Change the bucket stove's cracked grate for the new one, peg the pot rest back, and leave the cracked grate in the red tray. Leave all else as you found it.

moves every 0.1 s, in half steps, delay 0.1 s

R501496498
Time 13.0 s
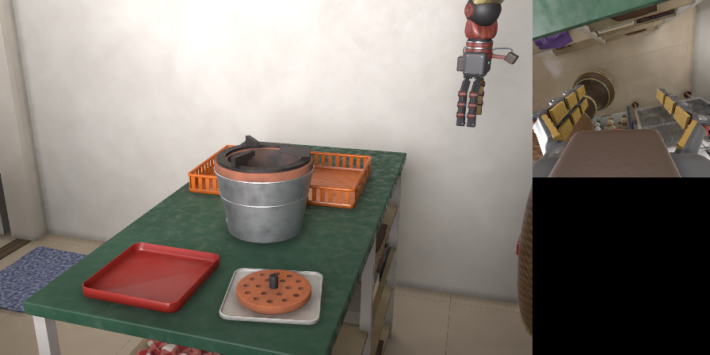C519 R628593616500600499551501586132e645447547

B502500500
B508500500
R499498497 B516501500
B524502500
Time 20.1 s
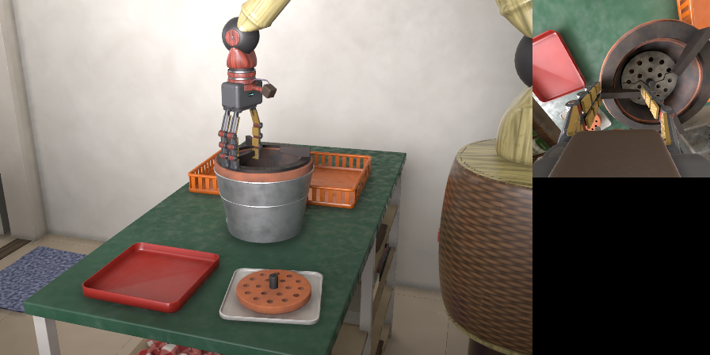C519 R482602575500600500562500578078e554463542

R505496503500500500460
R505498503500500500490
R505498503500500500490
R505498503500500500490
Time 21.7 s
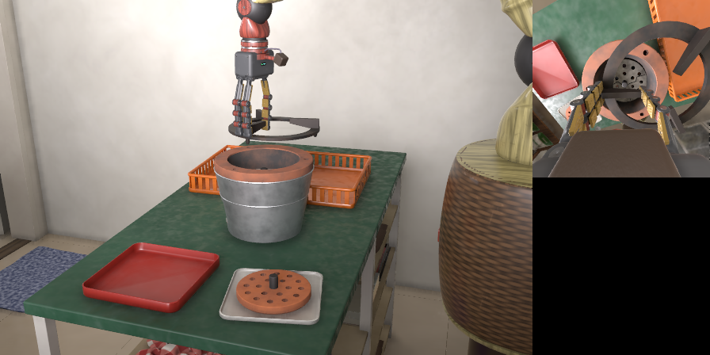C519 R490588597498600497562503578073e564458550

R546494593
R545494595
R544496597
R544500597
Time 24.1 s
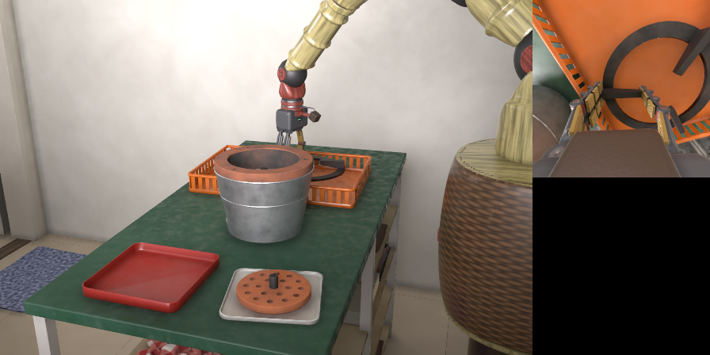C519 R513635652500600499562501578073e563497589

hold
R502488497507500497500
R502496497
R502508497
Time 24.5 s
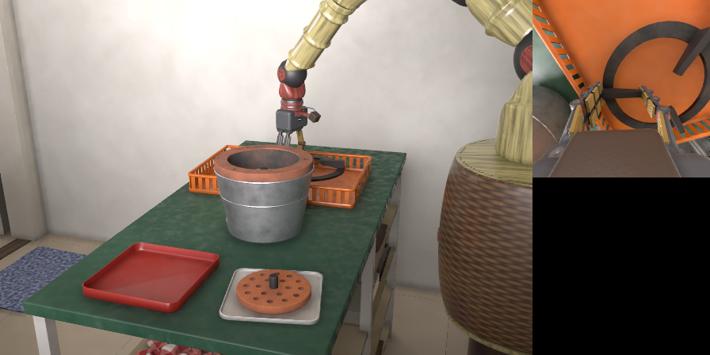C519 R513635652499600500562500578073e563497589

R502520497502500497500
R500522500502500497500
R500516500
R502510497
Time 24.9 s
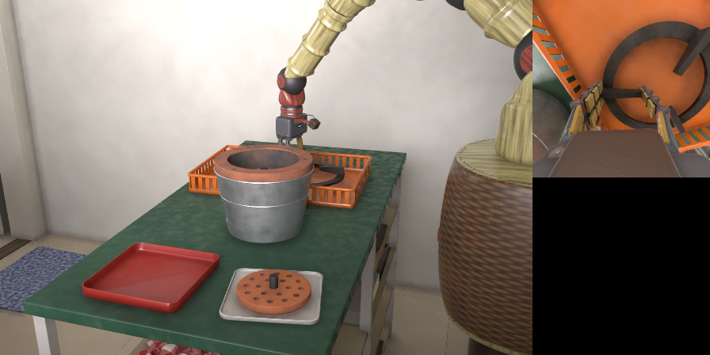C519 R513641652500600499562501578073e562501590

R501506496500500500522
hold
hold
R502498497
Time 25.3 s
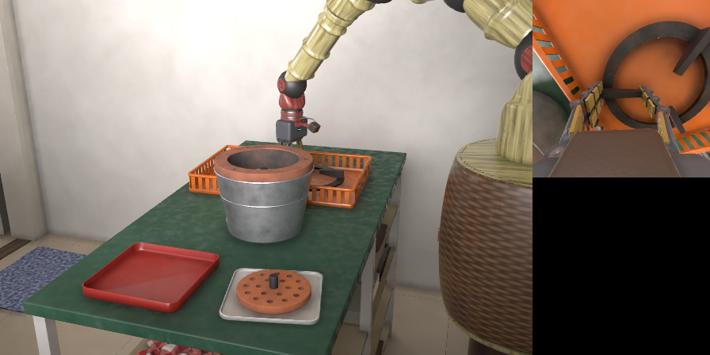C519 R513643652499600499562501578073e562503591

hold
hold
hold
hold
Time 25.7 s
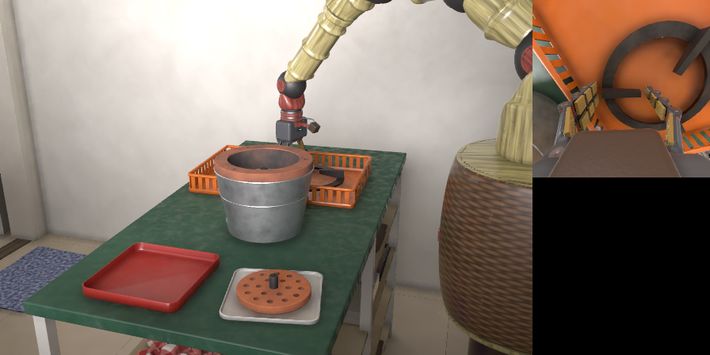C519 R513643652500600499562501578095e562503591

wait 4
R499496494
hold
R499496494
hold
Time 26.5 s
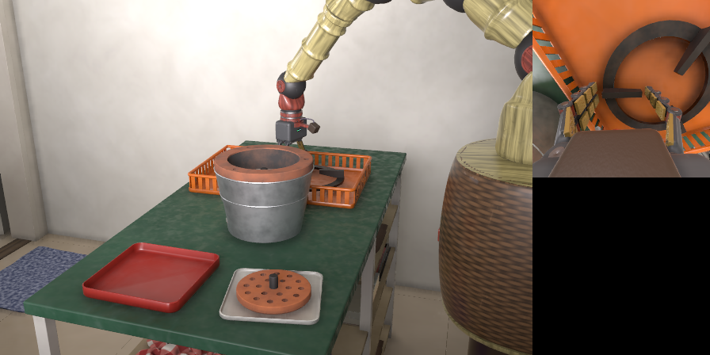C519 R513643652500600499562501578095e561503591

hold
R502478497
R502458497
R501434496
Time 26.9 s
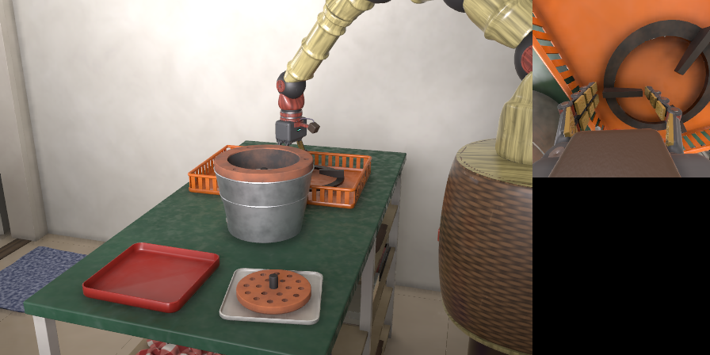C519 R513641652500600499562501578095e562500590

R499416490501500498460
R497400483501500498460
R496394473500500500460
R493394464
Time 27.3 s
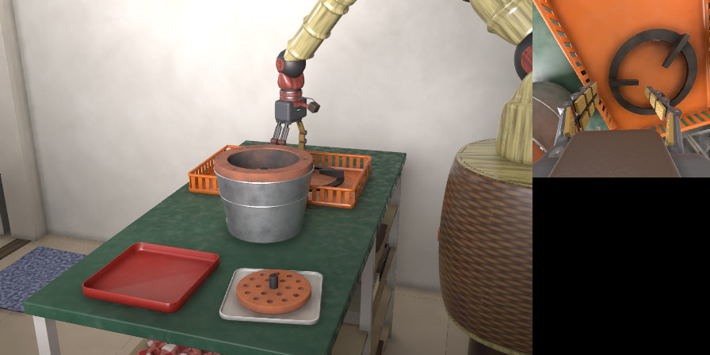C519 R513626650500600500562500578095e564490586

R490398457
R486406445498500499460
R482414433498500499460
R481430417498500499464
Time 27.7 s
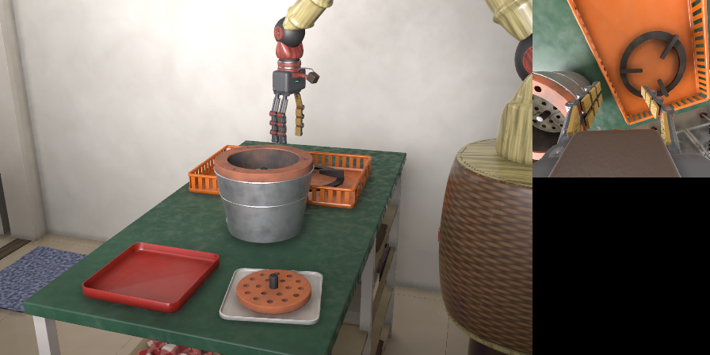C519 R510602639499600500562500578073e568470573

R478446406
R477466398
R474478394
R474486394
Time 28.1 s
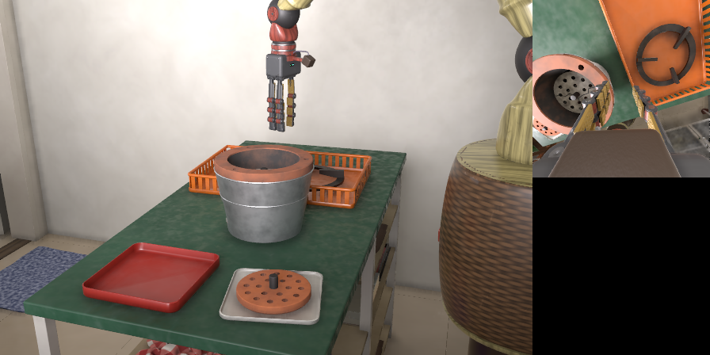C519 R505593619500600500562500579042e568460560

R475486397
R478488403
R480488415
R484490430
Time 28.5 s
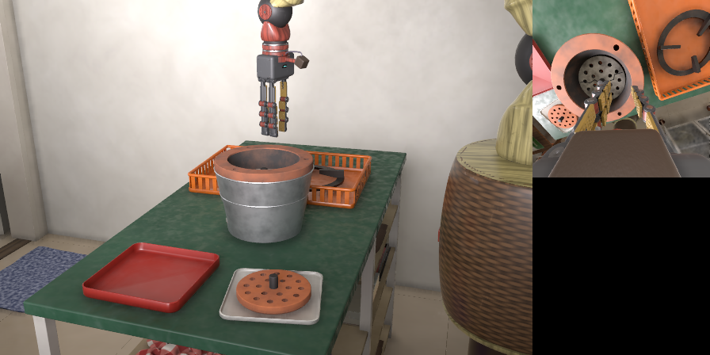C519 R501591600500600500562500578042e568456551

R488492446
R493494464
R497496479
R501496491
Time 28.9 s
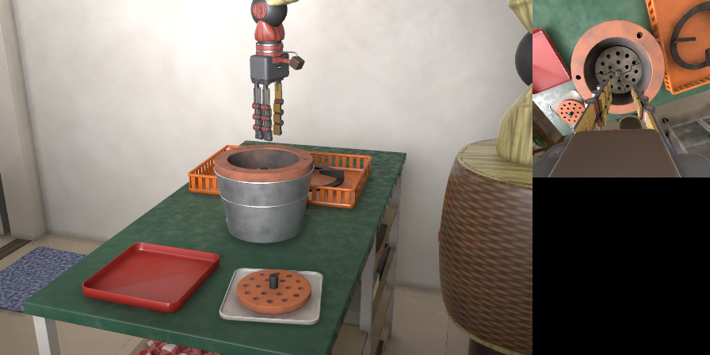C519 R497589588500600500562500578042e568454544

hold
hold
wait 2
R503498502
R505498503
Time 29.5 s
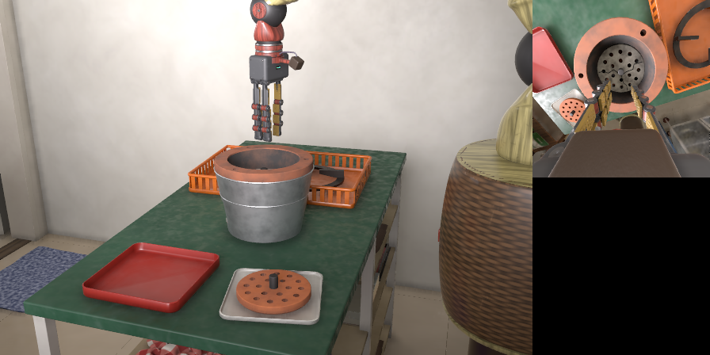C519 R497589586500600500562500579042e568454544

hold
hold
hold
R499512504
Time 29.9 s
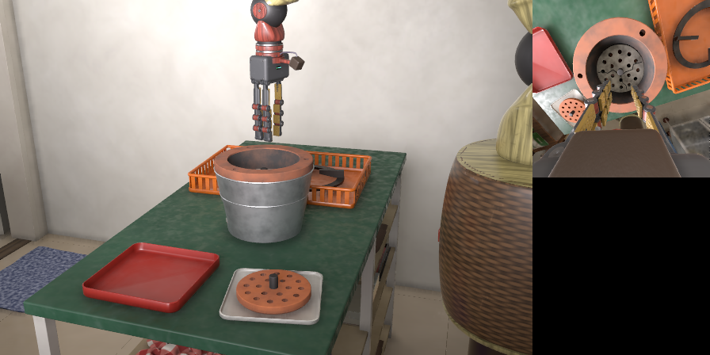C519 R498589587500600500562500579042e568454544

R494532508
R489554512
R486564514
R489564512
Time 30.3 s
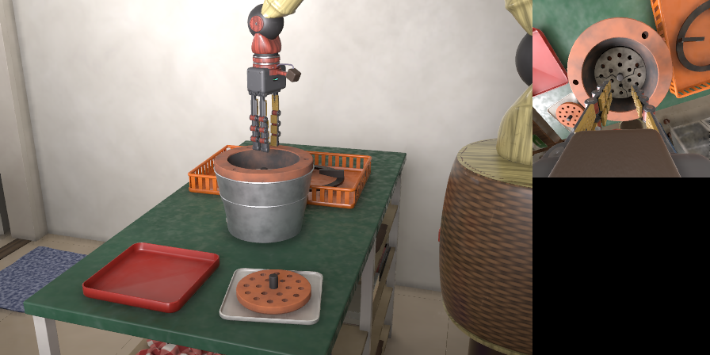C519 R495600589501600499562500578042e562461548

R494556508
R499548504
R502542501502500501460
R502532501502500501460
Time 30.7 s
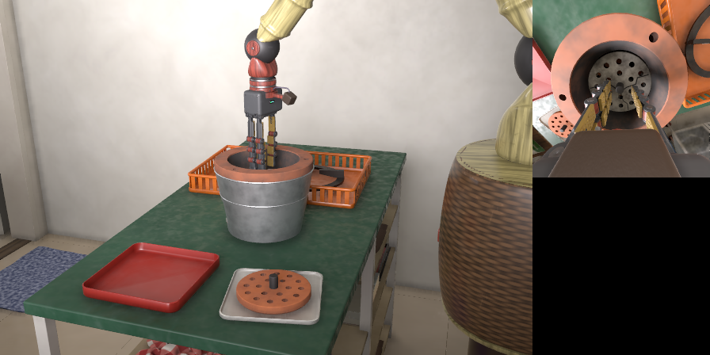C519 R494611590501600499562500578042e557466551

R500518500501500503460
R502506501
R504500501
hold
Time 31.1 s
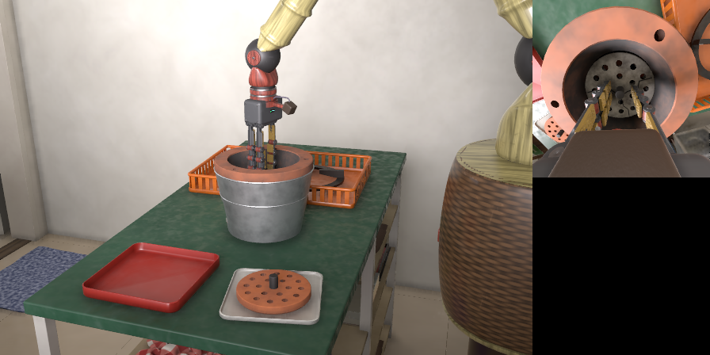C519 R494615590500600500562500578035e556469552

R503496499500500500465
hold
hold
hold
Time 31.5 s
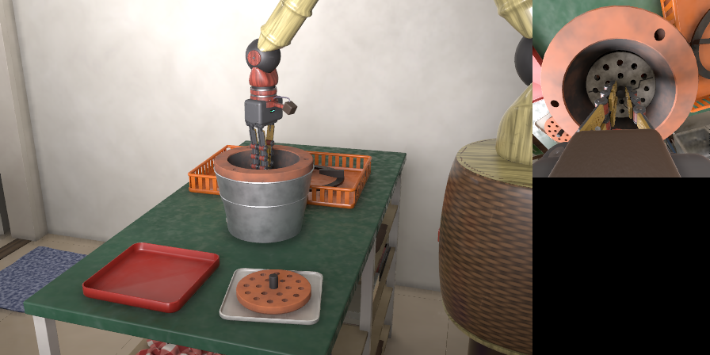C519 R494615590500600500562500578017e556469552

R503484499
R503466499
R502440501
R502420501
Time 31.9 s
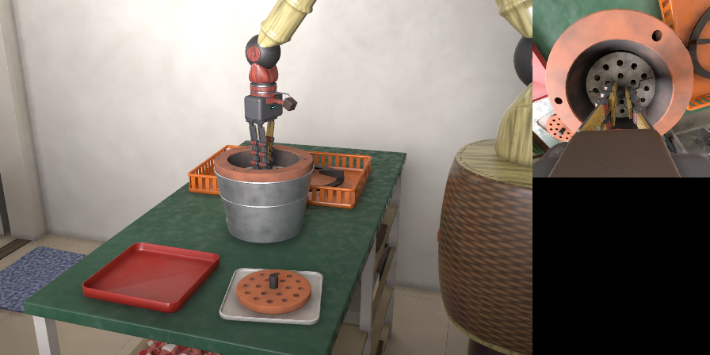C519 R494611590500600500562500578016e557467551

R498404499
R492400490
R473414468
R452438446
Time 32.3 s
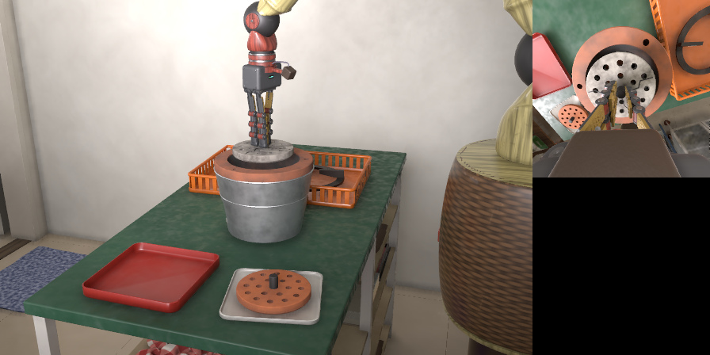C519 R492592589499600500562500578016e563458547

R437468429
R428490423
R430500422
R434500422
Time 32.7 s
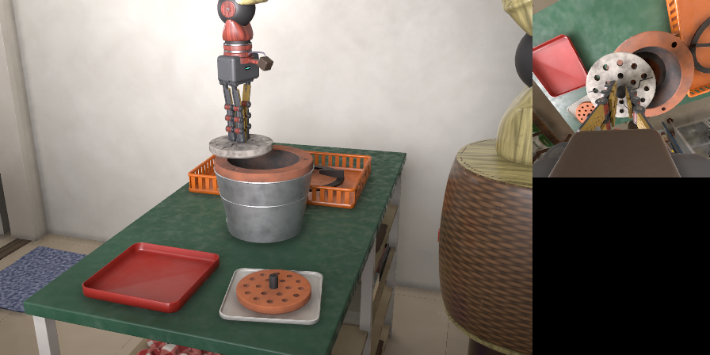C519 R476588571501600500562499578016e557459538

R436500423
R434504422
R433512424
R435522428
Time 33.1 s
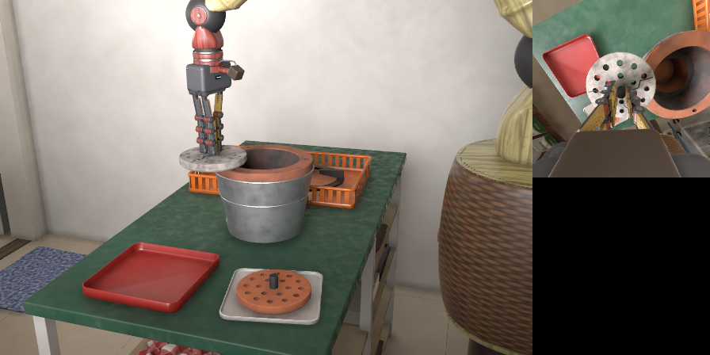C519 R463590556501600500562499578016e550462532

R438536430
R441544434
R446554437
R450560442
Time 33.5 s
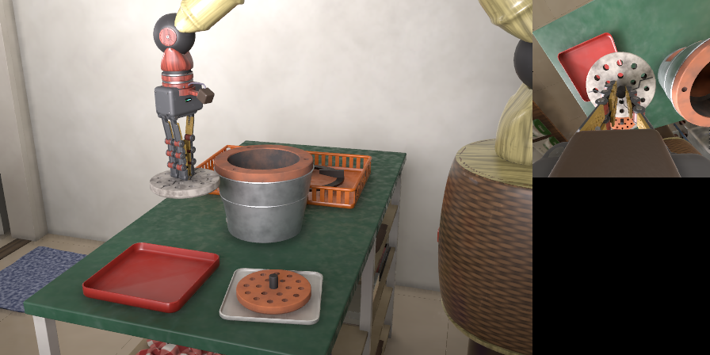C519 R449599541501600500562499578016e539472525

R453566445
R453564447
R461562455
R468558464
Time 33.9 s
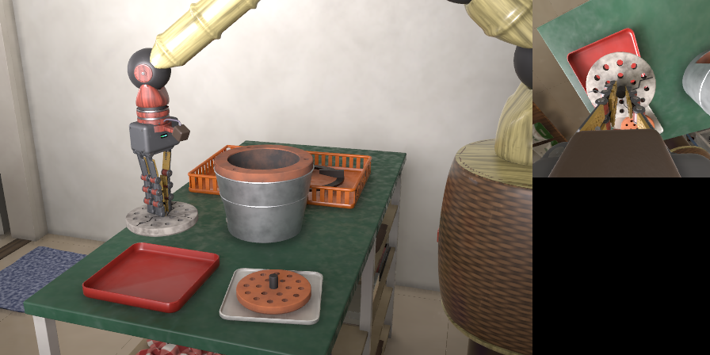C519 R438615528501600500562499578016e529487520

R481550478
R494542491
R501526498
R504514501
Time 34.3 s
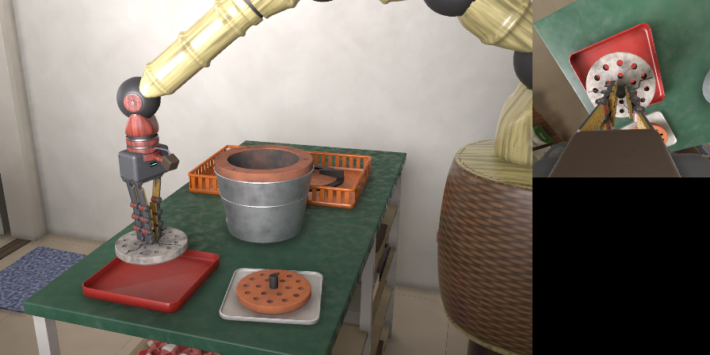C519 R434627524501600500562500578016e523498517

R502502501
hold
hold
hold
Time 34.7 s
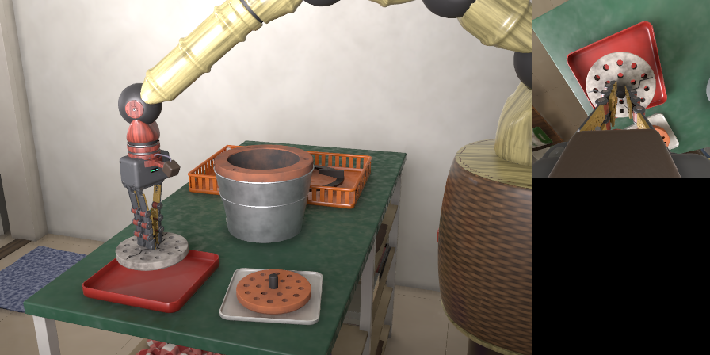C519 R434628524500600500562500578016e523500517

R503506502
R502522504
R502536504
R501538503
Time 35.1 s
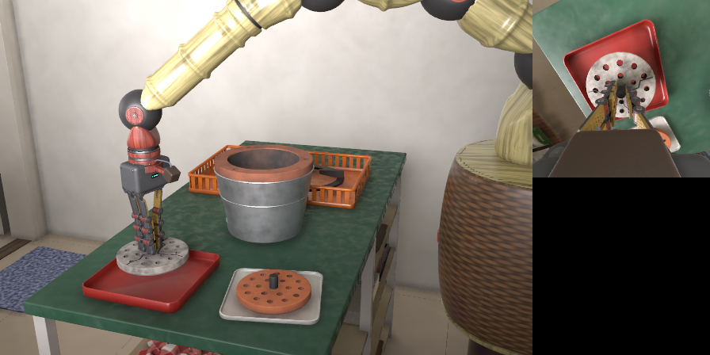C519 R434633524500600500562500578016e522502517

R503536502499500502500
R503530502
R504520501
R504512501500500500526
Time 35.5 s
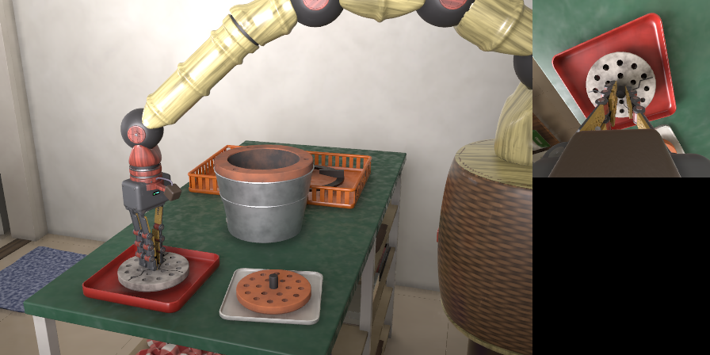C519 R434642524500600500562500578016e520509518

R503502499
hold
hold
hold
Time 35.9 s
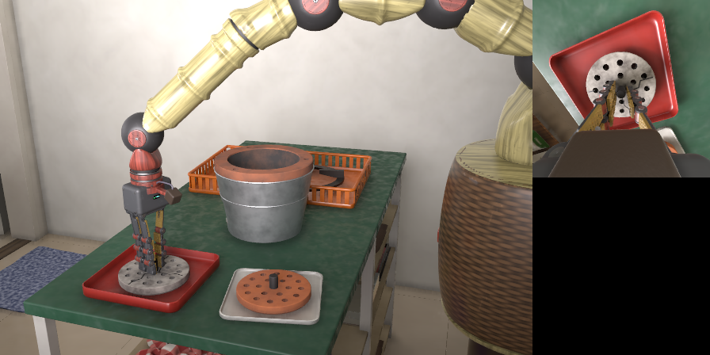C519 R434643524500600500562500579029e519511518

hold
hold
hold
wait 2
R503482502
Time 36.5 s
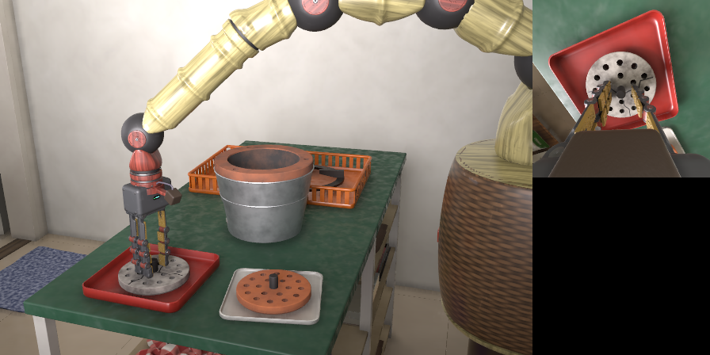C519 R434643524500600500562500579042e519511518

R504462501
R508438498
R521426494
R544428484
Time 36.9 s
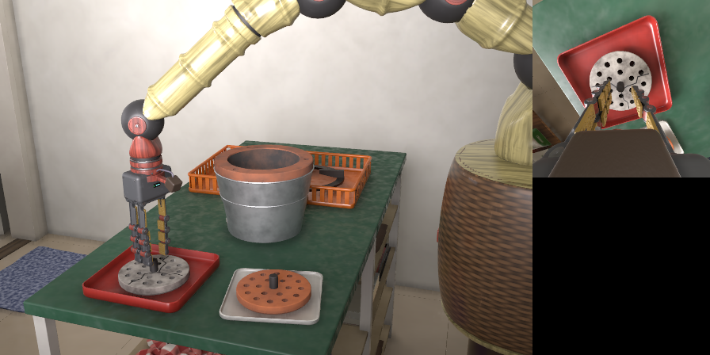C519 R436632524500600500562501579042e522501517

R572444476
R590466469
R595482465
R598492465
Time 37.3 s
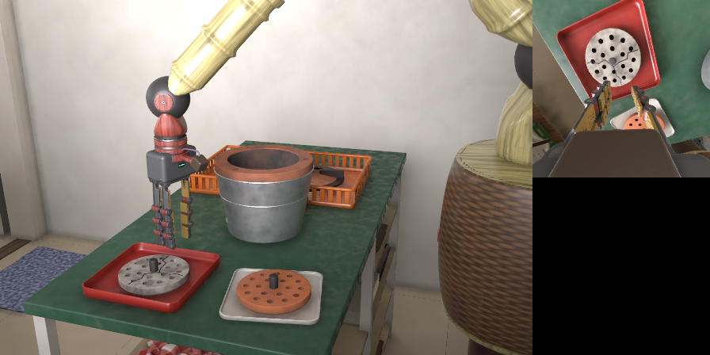C519 R453624518499600500562501579042e532484514

R597494466
R600492466
R598490465
R597490466
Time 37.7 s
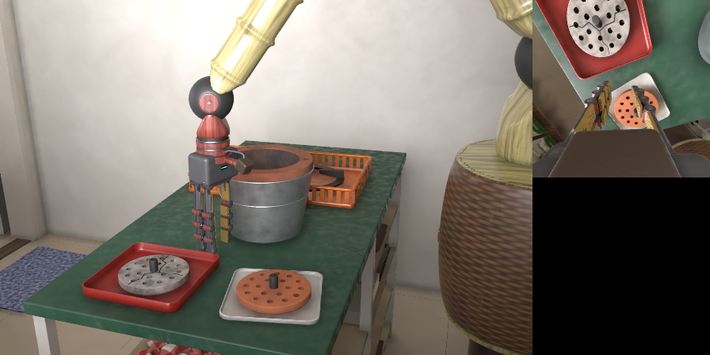C519 R472624511499600500562501578042e540475511

R596492468
R588494470
R575494473
R562494479
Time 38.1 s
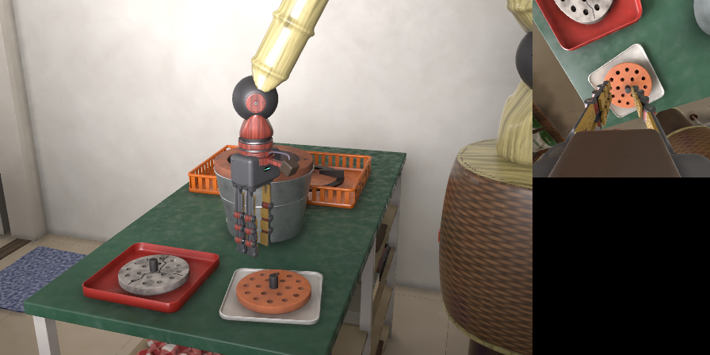C519 R493622504499600500562501578042e551465506

R552494484
R534496489
R522496493
hold
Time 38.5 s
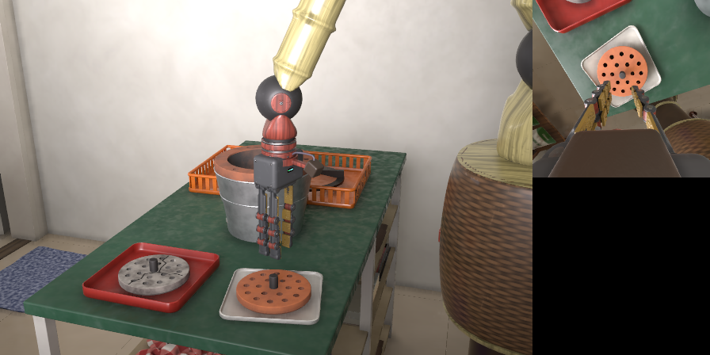C519 R501622501500600500562500578042e555463505

hold
hold
R499508504
R499522509
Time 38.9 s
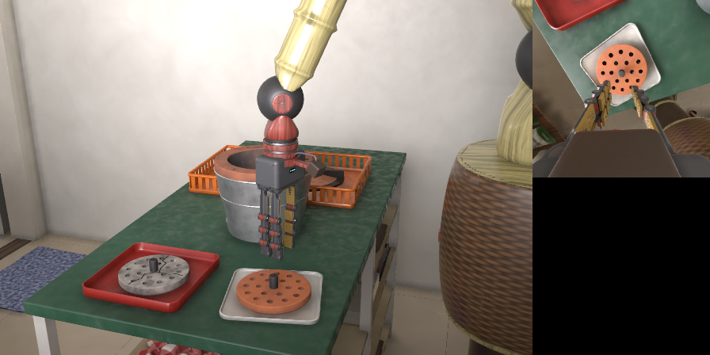C519 R501623501500600500562500578042e554463505

R497540512
R493548514
R495548511
R497544508
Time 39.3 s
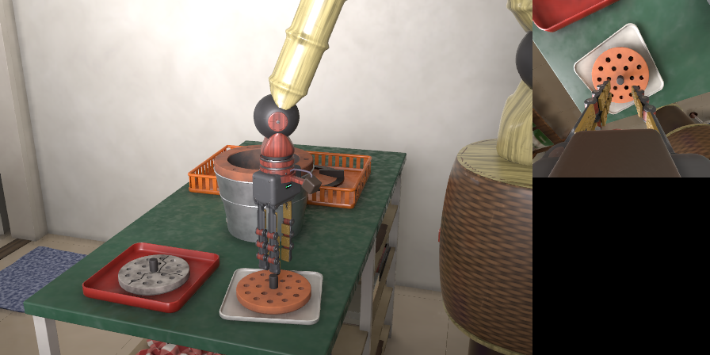C519 R499632504501600500562500578042e549469506

R502540504
R503534502501500503460
R502524501501500503460
R503514499500500500460
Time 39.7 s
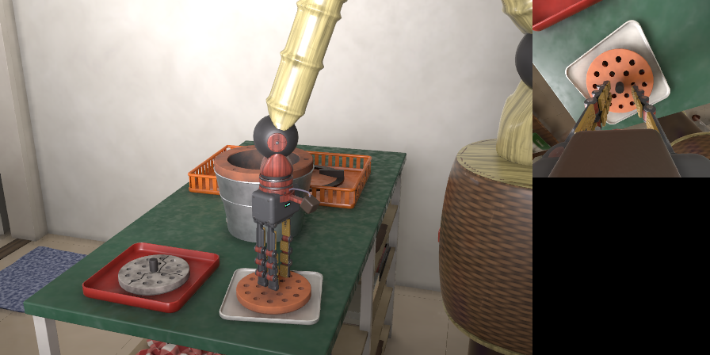C519 R499641504500600500562500578042e544476506

R502504501
hold
R502496501500500500460
R503496499
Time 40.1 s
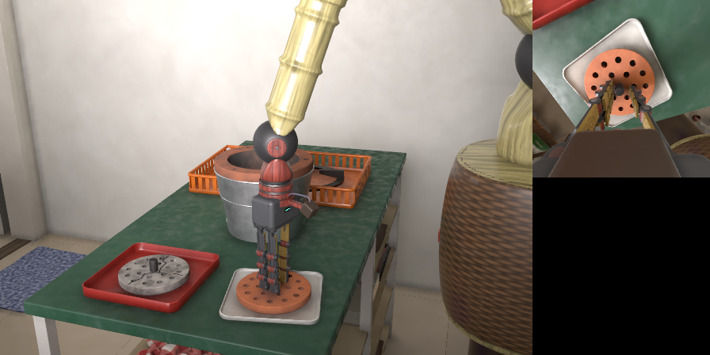C519 R499643504500600500562500578025e543478506

hold
hold
hold
hold
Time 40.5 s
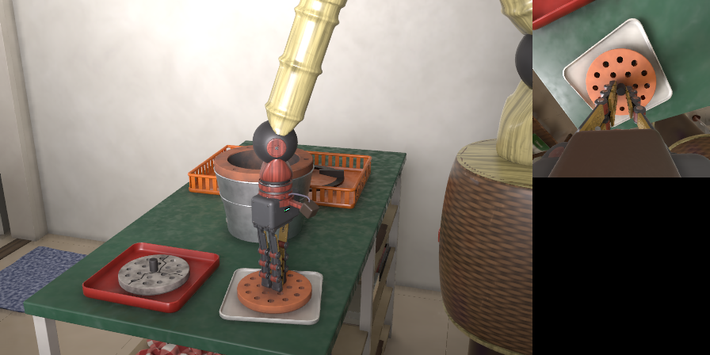C519 R499643504500600500562500578017e543478506

R504482501
R504466501
R499442502501500503500
R501422503
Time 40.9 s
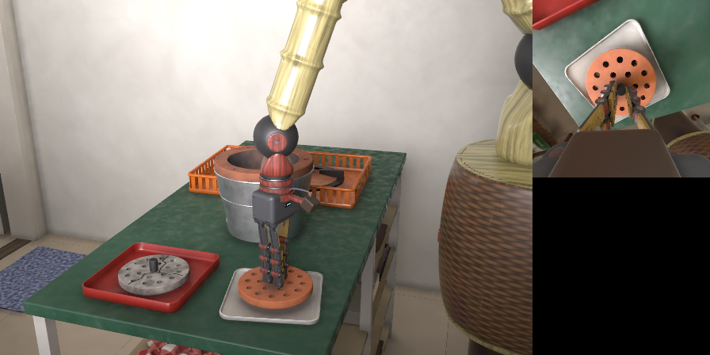C519 R499637504500600500562500578017e546473506

R502406511
R500398522
R498400539
R498406554
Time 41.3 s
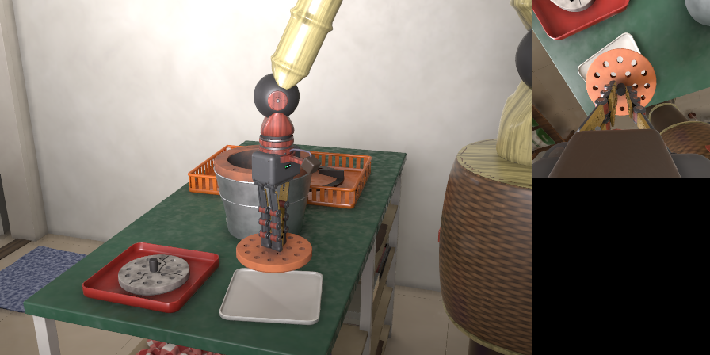C519 R499619507499600500562500578017e554463508

R497412565
R498416571
R498422578
R498428583
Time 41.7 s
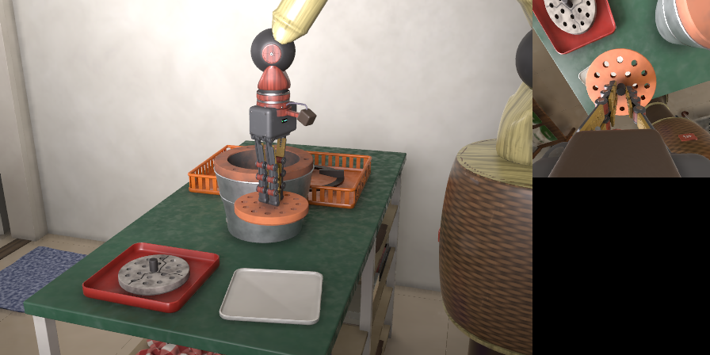C519 R498600524500600499562501579017e567451516

R497440592
R498452597
R497464602
R495476605
